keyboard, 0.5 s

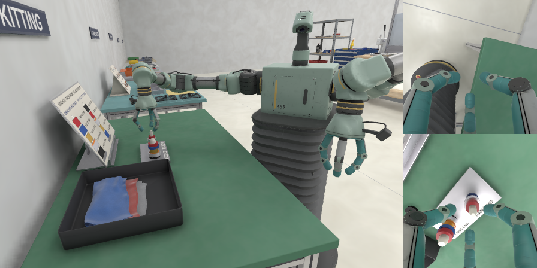R -255 363 1041, 0 100 0, 90 0 44, 51, tips 0 -34 146, 28 17 146, -29 17 147. L 350 341 571, -9 99 -14, -55 -17 -82, 38, tips 0 27 146, 23 -13 146, -23 -13 146. Base. Camera 481, -2 37 93, 100 5 0

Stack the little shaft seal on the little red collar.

R> a2 r10 s4 L> x1
